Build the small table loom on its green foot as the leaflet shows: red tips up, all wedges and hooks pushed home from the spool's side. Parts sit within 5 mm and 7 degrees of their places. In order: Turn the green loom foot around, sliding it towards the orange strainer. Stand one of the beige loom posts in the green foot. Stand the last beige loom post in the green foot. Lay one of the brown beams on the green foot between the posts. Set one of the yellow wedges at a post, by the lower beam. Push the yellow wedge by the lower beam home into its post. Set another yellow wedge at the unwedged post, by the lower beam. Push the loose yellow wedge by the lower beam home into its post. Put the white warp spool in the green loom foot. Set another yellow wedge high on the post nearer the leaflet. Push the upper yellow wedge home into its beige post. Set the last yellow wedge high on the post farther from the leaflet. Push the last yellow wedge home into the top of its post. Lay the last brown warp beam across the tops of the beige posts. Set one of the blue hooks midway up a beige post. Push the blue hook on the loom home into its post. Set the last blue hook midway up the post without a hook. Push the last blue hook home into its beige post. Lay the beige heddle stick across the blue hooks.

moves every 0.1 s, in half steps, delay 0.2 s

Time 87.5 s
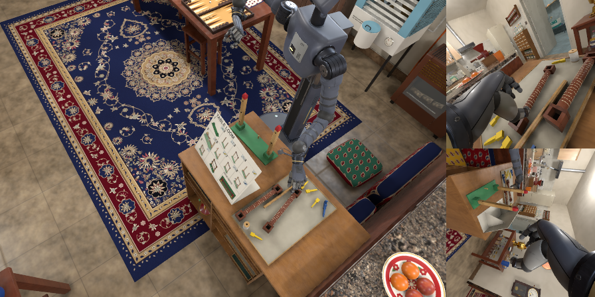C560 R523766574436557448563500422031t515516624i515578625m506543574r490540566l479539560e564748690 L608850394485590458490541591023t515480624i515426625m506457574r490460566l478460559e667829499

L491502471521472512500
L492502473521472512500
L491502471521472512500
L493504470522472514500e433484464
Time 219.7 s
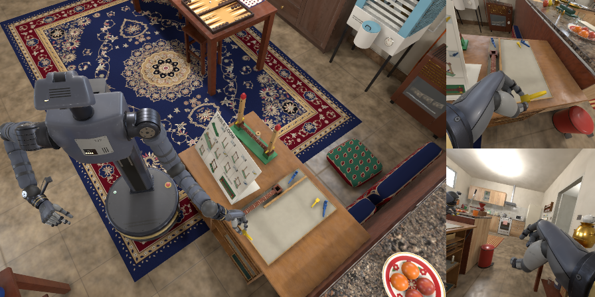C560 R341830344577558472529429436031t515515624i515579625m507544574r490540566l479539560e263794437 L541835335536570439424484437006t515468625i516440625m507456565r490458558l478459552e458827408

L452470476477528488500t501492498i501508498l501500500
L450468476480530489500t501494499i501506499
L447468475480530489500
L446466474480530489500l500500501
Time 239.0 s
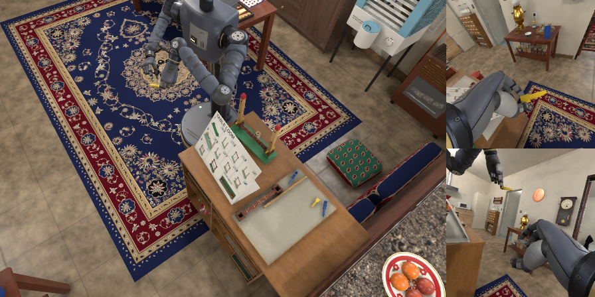C560 R414830569532558425473429435031t515515624i515579625m507544574r490540566l479539560e428794687 L441774502462592503507500600006t515469624i516439625m506456566r490458558l478460553e514756471

B439498529
B443498526
B449498523
B456499519
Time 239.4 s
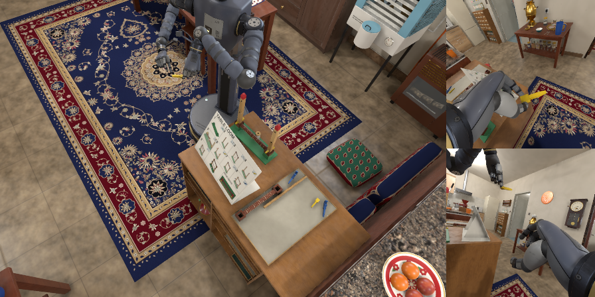C560 R434830585538558428479429432031t515515624i515579625m507544574r490540566l479539560e437794704 L467774520461592499498500600006t515469624i516439625m506456566r490458558l478460553e543756496

L497504497 B464499514
B473499511
R497504497 B483499508
B493499503
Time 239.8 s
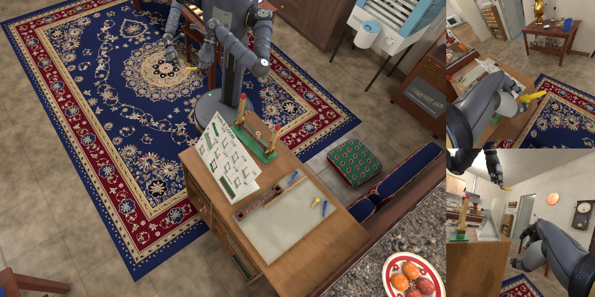C560 R446830596542558430483429431031t515515624i515579625m507544574r490540566l479539560e442794716 L483774533462592497492500600006t515469624i516439625m506456566r490458558l478460553e561756515

B499499506
B501499517
B500499531
L505500502 B500499543
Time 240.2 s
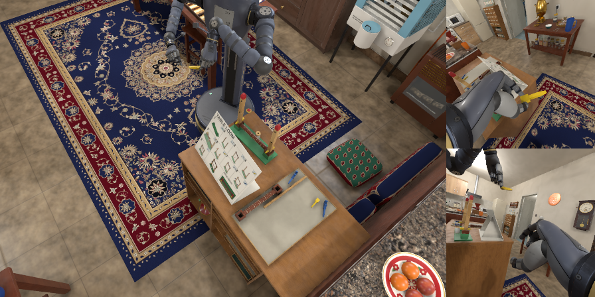C560 R447830597544558431484429431031t515515624i515579625m507544574r490540566l479539560e443794718 L486774534462592496490500600006t515469624i516439625m506456566r490458558l478460553e565756520

R504500500 B500499552
B500499561
L501504497 B500499567
B500499572
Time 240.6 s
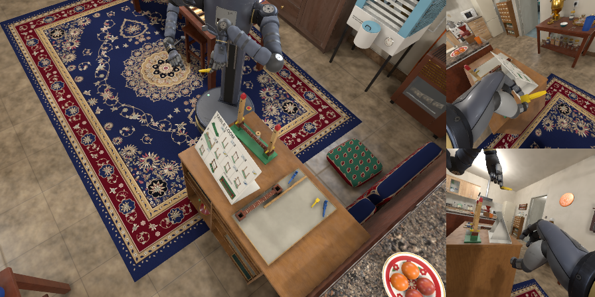C560 R455830586553558438494429430031t515515624i515579625m507544574r490540566l479539560e435794707 L502774530463592491477500597006t515469624i516439625m506456566r490458558l478460553e580756525

R502502499 B500499574
B501499575
B501499573
B500499569
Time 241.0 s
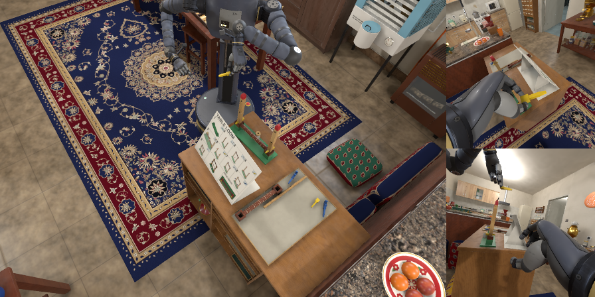C560 R470830571565558451510429430031t515515624i515579625m507544574r490540566l479539560e423794685 L528774526466592483456500590006t515469624i516439625m506456566r490458558l478460553e605756539

B500499562
R499502503 B501499553
B501499544
L497502499 B501499534
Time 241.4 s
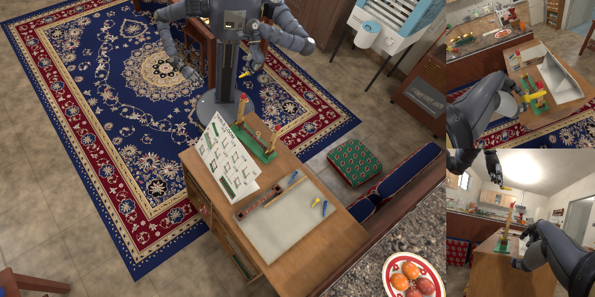C560 R486830560574558466524429433031t515515624i515579625m507544574r490540566l479539560e417794662 L552774529470592476438500579006t515469624i516439625m506456566r490458558l478460553e625756558

B501499522
L497502499 B500499509
R496502502
hold
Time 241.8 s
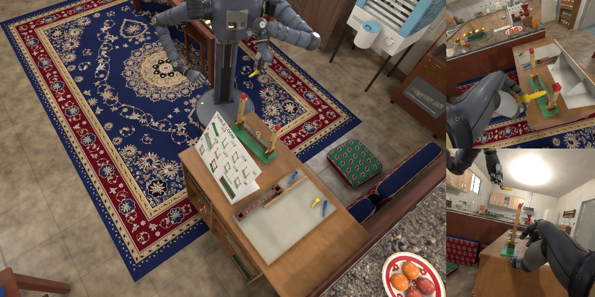C560 R494830556577558472530429436031t515515624i515579625m507544574r490540566l479539560e416794650 L562774531472592474431500573006t515469624i516439625m506456566r490458558l478460553e634756568

hold
hold
hold
L500502500
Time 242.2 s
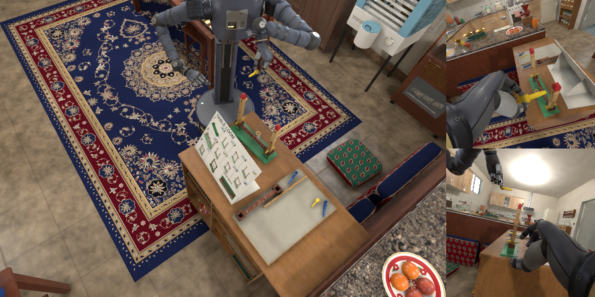C560 R493830557577558472530429436031t515515624i515579625m507544574r490540566l479539560e416794650 L562774531472592474432500573006t515469624i516439625m506456566r490458558l478460553e634756569

hold
hold
hold
R493500490506504499500 L500484504e497474497 B500500500
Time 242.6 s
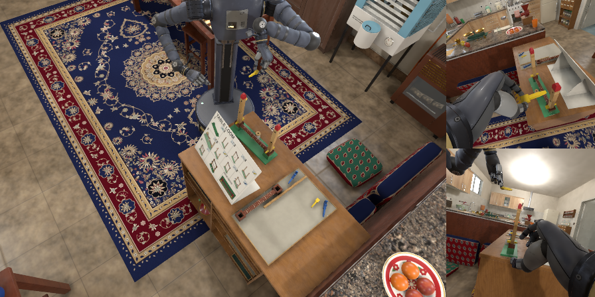C560 R493830557577558472530429436031t515515624i515579625m507544574r490540566l479539560e416794650 L562774531472592474432500573006t515469624i516439625m506456566r490458558l478460553e634756568

R488496479513508499500 L498470514e501450497
R497492473520514495500e485490491 L489476540e500436500
R510488469525520493500e480490476 L486498557e501436502
R523484463527522492500e476490461 L496540530t500493498e512452512
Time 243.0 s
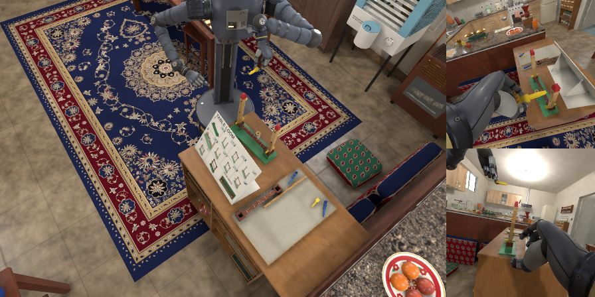C560 R492829554576559473526434430031t515515624i515579625m507544574r490540566l479539560e414793648 L561770534472592473431500573006t515469624i516439625m506456566r490458558l478460553e634751568

R531482457528522494500e478498446 L509580485t500492498i501508498l501500499e522472519
R537480450528524494500 L516592453503500501500t500490498i501509498m500500499r500499499l500499499e519484518
R542478448528524494500 L519588441t501489497i502510497m500500498r500499498l500499498e517508512
R546476446526524495500 L514580439i502512496e506528504
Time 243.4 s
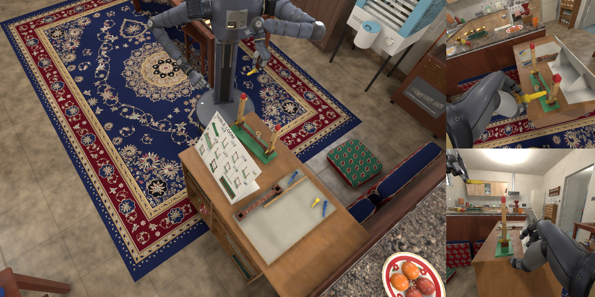C560 R497825545575560473510449414031t515515624i515579625m507544574r490540566l479539560e410793640 L561781537472592474432500573006t515468624i516439625m506456566r490458558l479460553e636742570

R548476446526526495500 L509572441t501488496i502513495m500499498e499534498
R552474444526528495500 L501556449t502487496r500500499
R555474442524528494500e559562412 L493540459i502512496e487530491
R557474441522528495500 L487526471
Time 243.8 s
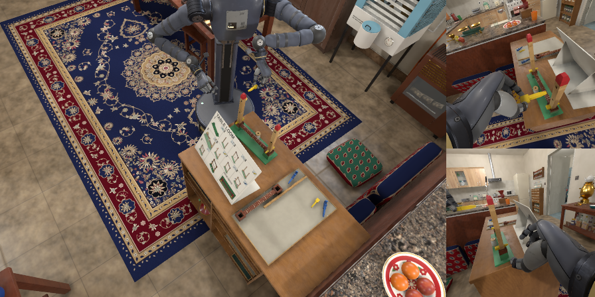C560 R508820533573562471490468406031t515515624i515579625m507544574r490540566l479539560e411799622 L564797523472593474431499573005t515468624i516440625m506455563r490457557l478459551e638747571

R558474443519530494500 L484514479t501491498i501508498
R557476450514532492500 L489508490500498500500t501495499i501505499
R552480459508532488500 Lm500501502r500500501l501500501
R541488475502530484500e601546490 Li501506498
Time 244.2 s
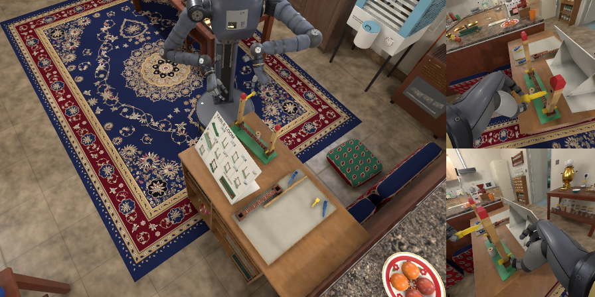C560 R521813520570563465468484407031t515515624i515579625m507544574r490540566l479539560e429815604 L560802517472593474432499573006t515468624i516439626m506455563r490457556l478459551e635752569

R529494491494530481500e579536519 Lm500501502r500501502l501501502
R515502504486526478500
R506508513480520476500
R505514515478516475500
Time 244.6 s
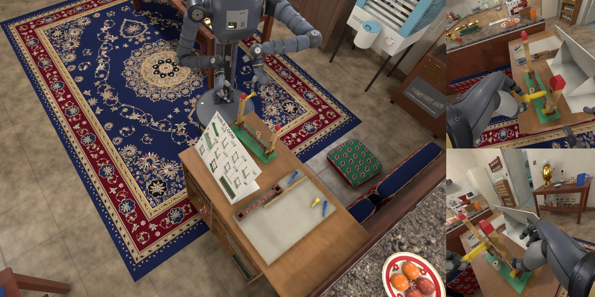C560 R529810515568553449446489417031t515515624i515579625m507544574r490540566l479539560e451826602 L561802517472593474431499572006t515468624i516439625m506456565r490458558l479459553e634752568

R506516513476514476500e530510572
R511516506477512473500e521504547
R521516497479510472500e518504516
R534516483485512472500e538508492 L499502498
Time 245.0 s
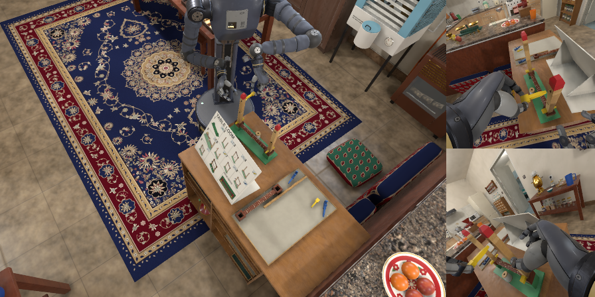C560 R530812517569530434434488426031t515515624i515579625m507544574r490540566l479539560e459830618 L560802518472593474431499572006t515468624i516439625m506456565r490458558l479460553e634752568

R545512469491514471500e569510482
R545506462498512477500
R538504463502508486500
R525504469
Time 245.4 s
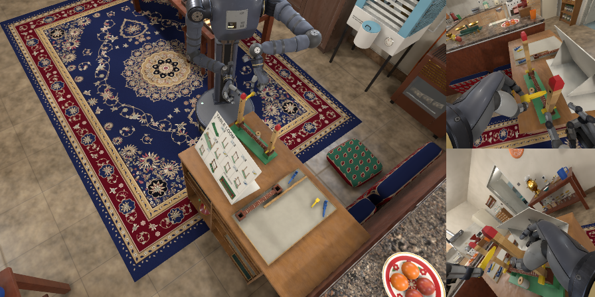C560 R538814512566509426426496433031t515515624i515579625m507544574r490540566l479539560e468831619 L560802517472593474431499572006t515468624i516439625m506456565r490458558l479460553e634752568

R515504474501502497500
R506504484
hold
hold
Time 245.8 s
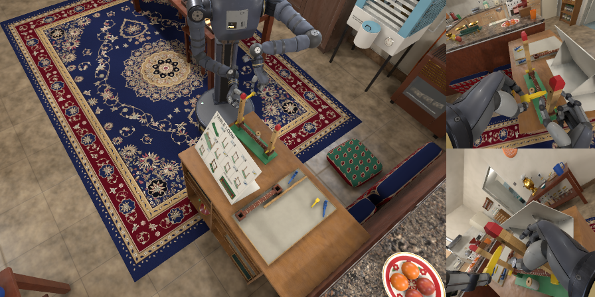C560 R543814505564507424424500435031t515515624i515579625m507544574r490540566l479539560e478832614 L560802517472593474431499572006t515468624i516439625m506456565r490458558l479460553e634752568

hold
R496502502t500505500i500496500 L496502500
R496502502 L490504498
Ri500496500
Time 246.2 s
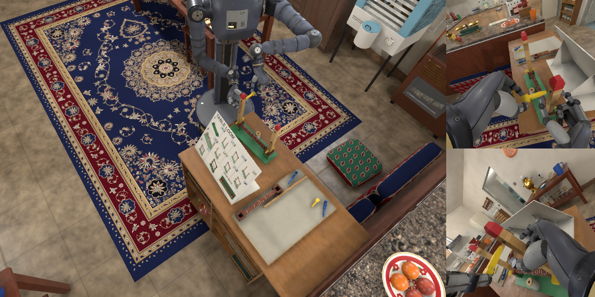C560 R543814505564507424424500435031t515515624i515579625m507544574r490540566l479539560e479832614 L560802517472592474431499572006t515468624i516439625m506456565r490458558l479460553e634752568

Rt500504500i500496500 L497502499
Ri500496500
Rt500503500
Rt500503500i500497500
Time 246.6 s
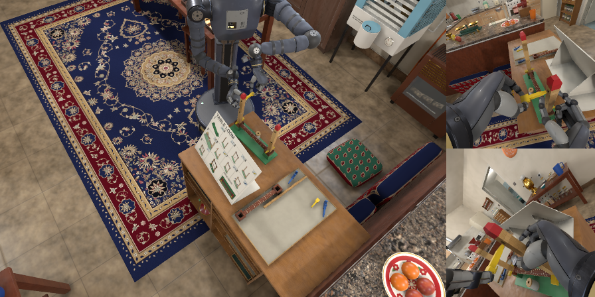C560 R543814505564507424424500435023t515521624i515573625m507544574r490540566l479539560e478832614 L559802517472593474431499572006t515468624i516439625m506456565r490458558l479460553e633752568

Rt500503500i500497500
Rt500503500i500497500
Rt500504500i500497500
Ri500497500
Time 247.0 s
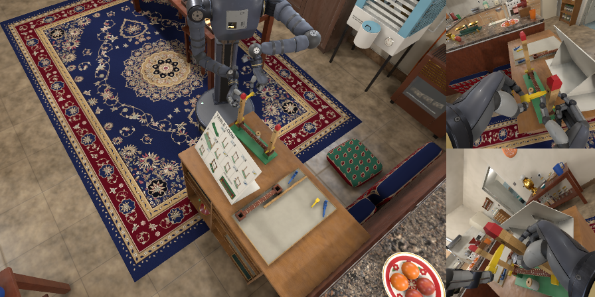C560 R543814505564507424424500435018t515524624i515570625m507544574r490540566l479539560e478832614 L559802517472593474431499572006t515468624i516439625m506456565r490458558l479460553e633752568

R500504500t500504500i500497500
R500508500t500504500i500497500
R500512500i500497500
R498510501t500503500i500497500
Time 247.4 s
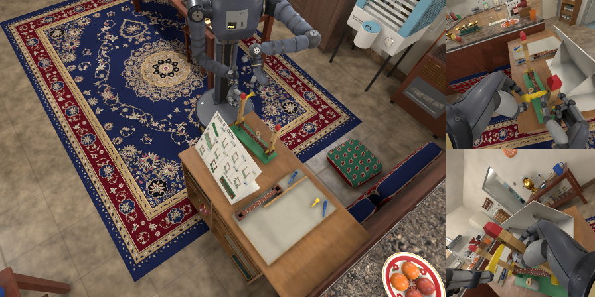C560 R543814505564507424424500435012t515528624i516566625m507544574r490540566l479539560e478832614 L559802517472593474431499572006t515468624i516439625m506456565r490458558l479460553e633752568

Rt499504500i499501500
Rt501514496i502487496m500500499r500500499l500501499
Rt503528488i505472488m500500497r500500497l501500497
Rt505538480i508461479
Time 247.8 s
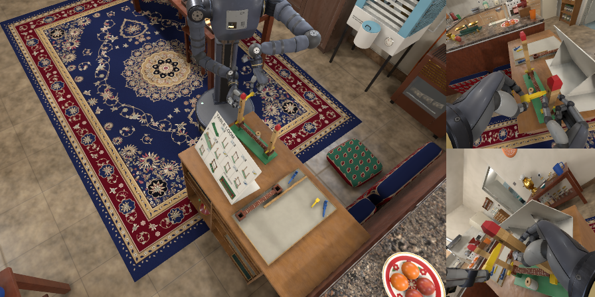C560 R543815505564507424424500435009t515531624i515566625m507544574r490540566l479539560e478832614 L559802517472593474431499572006t515468624i516439625m506456565r490458558l479460553e633752568

Rm500500497r500500497l501501497
Ri508461479m500500497r500500497l501501497
Rm500500497r500500497 L498502501
Rm500500497r500500497l500500498
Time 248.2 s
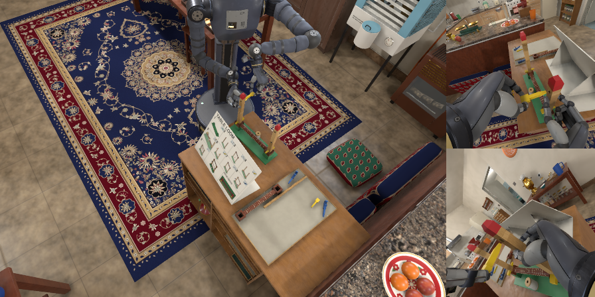C560 R543815505564507424424500435005t516534624i515564625m507544571r490540563l479540556e478832614 L559802517472593474431499572006t515468624i516439625m506456565r490458558l479460553e633752568

hold
Rt504536481m500500497r500501497l500500498
hold
Rm500500497l500501498 L498502501502500499500
Rm500500497r499501498 L494500501
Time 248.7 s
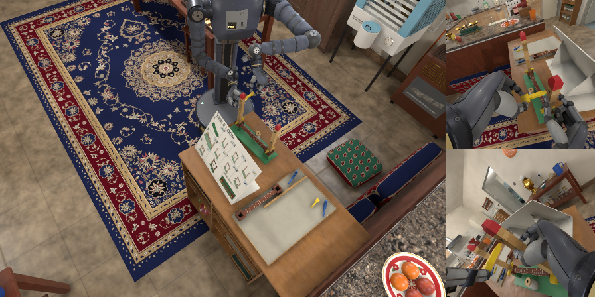C560 R543815505564507424424500436005t516534623i515564625m507544567r490540559l479540554e478832614 L559802517472593474431499572006t515468624i516439625m506456565r490458558l479460553e633752567

L489500496t501494498i500505499m500500501
L488502492499498498500
Rm500501499r500501499l500501499 L487502491
L485502487500500500500
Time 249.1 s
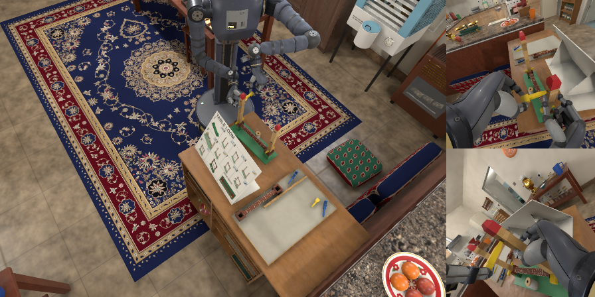C560 R543815505564507424424500436005t516534623i515564625m507544564r490542557l479541552e478832614 L558802517472593475431499572006t515468624i516439625m506456565r490458558l479460553e631752567

L489502490
hold
L497502499i501508498
Lt502493498i501509497
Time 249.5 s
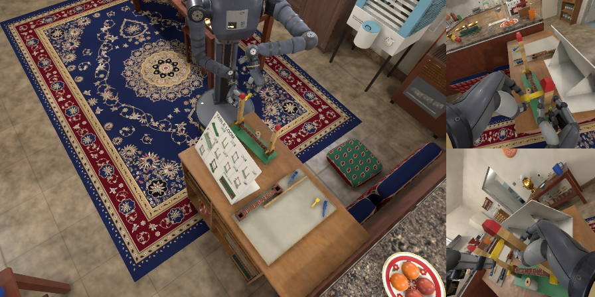C560 R543815505564507424423500436006t516534623i515564625m507545563r490542556l478542551e478832614 L555802515473593475431499572005t515467624i515438626m506456566r490458558l479460553e628753565

Lt502492498i501510497m500499499r500499499l500499499
Lt503490498i502511497m500499498r500499498
Lt503489497i502512496l500499498
R503504501 L500502500t501494498i501506498r500500499l500500499
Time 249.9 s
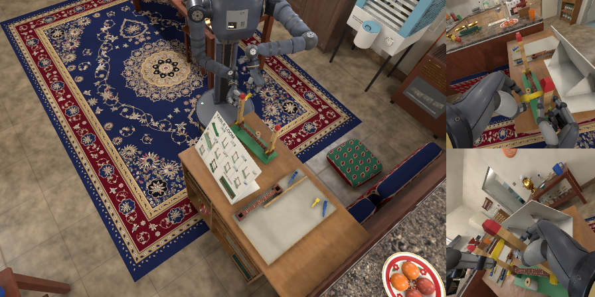C560 R543815505564507424423500436006t516534623i515564625m507545563r490542556l478542551e478832614 L555802515473593475431499572005t515468624i515439625m506456565r490458558l479459553e628753565

R503506501 L501502502t500500499i499500500m500501501r500501501l500501501
Lt500502500i500498500
R501508502 Lt500503500i500497500
R500510500 L508502507t500503500i500497499m500500501
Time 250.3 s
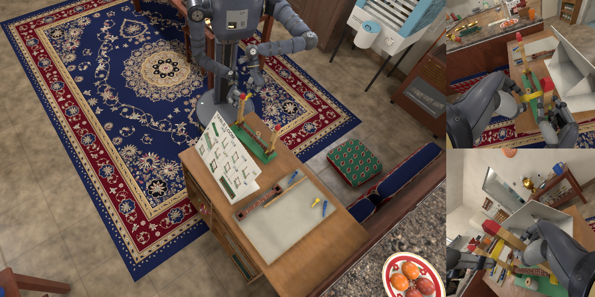C560 R543815505564507424424500436006t516534623i515564625m507545563r490542556l478542551e478832614 L555802515473593475431499572006t515468624i515438626m506456564r490458557l478459552e628753565

L525502522t500503500
R500510500 L523504531t500501500i499497500m500500504r500500502l501501502
L497504532t501501500m500501505l501501504e500492500
L479504521m500500504r500501506l500501503
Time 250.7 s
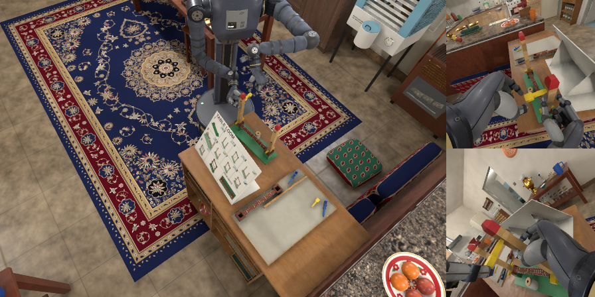C560 R543815505564506424424500435006t516534623i516564625m507545563r490542556l478542551e478832614 L558802518473593474430500572011t514472624i515435625m506456566r490458558l478460553e631753566

L477504502t500501501m500499504l500500502
R504510505 L483504492i500501500m500499503r500501505l500500502
R521510517 L488504492r500500502
R531510525 L486502493m500500502r500500502l500500502
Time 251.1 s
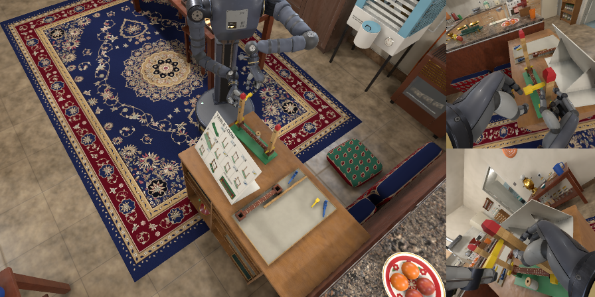C560 R543815506564506424424500435006t516534623i516564625m507545563r490542556l478542551e478832614 L555802521473593474431500572013t515473624i515433625m507456571r490459564l478461556e629753565

R538510531t502531484r500501500e514500511 L480500489l500500502
R535510528t504528483 L480498489
R523510518 Li501504499m500500501
Rt504522486 L491500495i501506499
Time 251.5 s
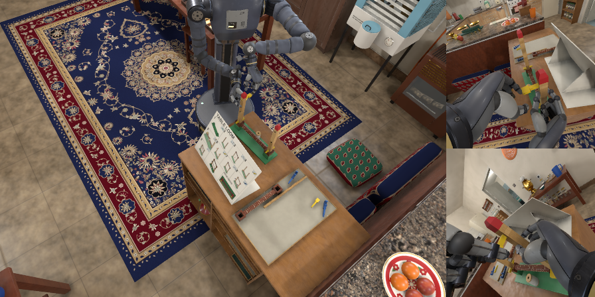C560 R547815509563506422422499437000t516547620i515577626m507545563r490543556l478542551e481832616 L552802520474593475430500571015t515473625i514430626m507456573r490460566l478461559e626753564

hold
Rt503520488 Li501507499
R511510506 L487500491i502508499
R507510501 L475498478
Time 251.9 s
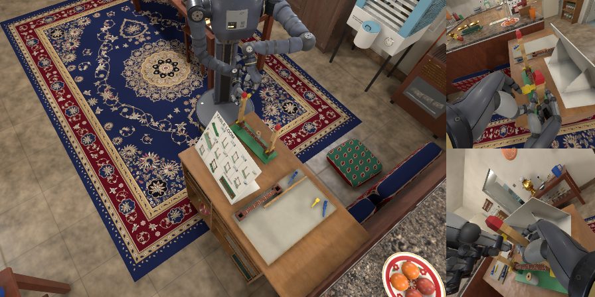C560 R547815510563506422422499437000t516549618i515579626m507545563r490543556l478542551e482832617 L552802520474593475430500571015t515473625i514430626m507456574r490460566l478461559e625753563

R504510500 L468496473i502508498
L472498477i502509498
R516510510 L476500485
R523510518t503520487 L477498488i502509498
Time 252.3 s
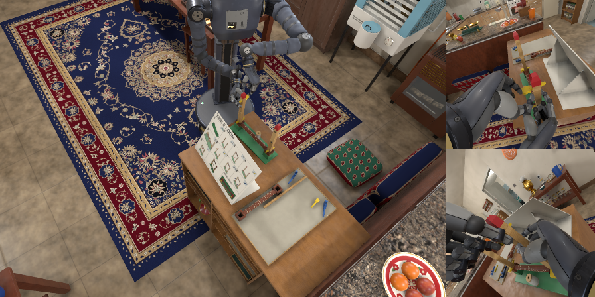C560 R547815509563506423422499437000t516549619i515579626m507545563r490543556l478542551e481832616 L548802516474593475429500571014t515473625i514431626m507456574r490460566l478461559e622753562

R529510520t503519488 L480498489i502510498
Rt502515490i508441477
R511510504t502510494 L487500495
R492510488 L496502495i503512498
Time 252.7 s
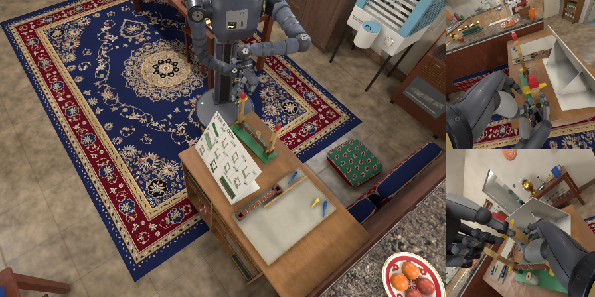C560 R548815510562507422422499437000t518558614i515588625m507545563r490543556l478542551e482832617 L547802515475594475429500570014t515473625i514431626m507456574r490460566l478461559e619753561

R479508479 L507504501e519490507
R476506476t502516489i507443480 L518506510i502511498
R479502479t503525483i507450481 L531504519i500503499
R488498488t503530481 L543502531i498494501
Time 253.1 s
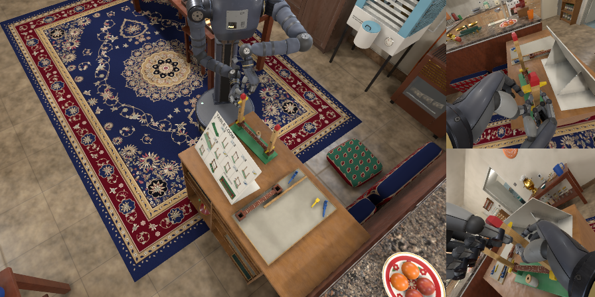C560 R545815507564506424424499435000t518545620i516575625m507545563r490543556l478542551e480832615 L548802516473593474430500572009t515473625i517441624m507456574r490460566l478461559e621753561

R496498495 L538504531i498491502
R499500498 L520504515
hold
hold
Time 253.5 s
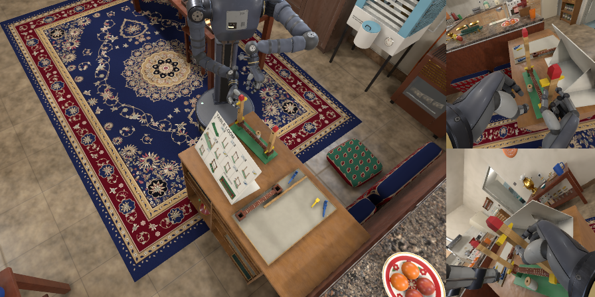C560 R543815506564507424424500435000t517544620i514574626m507545563r490543556l478542551e478833614 L556802522473593474431499572012t515473625i515436625m507456574r490460566l478461559e629753565

Li500499500
hold
Rt506529481
hold
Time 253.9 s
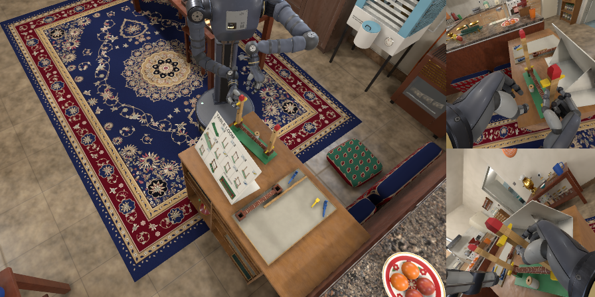C560 R543815505564507424424500435000t515545620i514575626m507545563r490543556l478542551e478833614 L555802521473593475431499572013t515473625i515434626m507456574r490460566l478461559e630753566

R500500500
hold
hold
Rt504519489i505470492 Lt500501500i500498500
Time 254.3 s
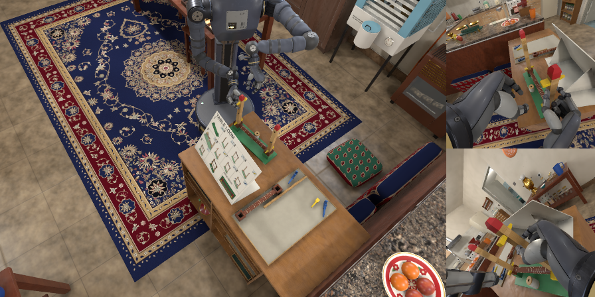C560 R543815505564507424424500435000t515545620i514575626m507545563r490543556l478542551e478832614 L556802521473593475431499572013t515473625i515434625m507456574r490460566l478461559e630753566

Rt501503499i501495500
Rt500499500i500501500
Rt500498500i500503500
Rt500497500i500503499
Rt500490501i500505499m500499502r500499501l500499501
Rt500477503i501508499m500499505r500500503
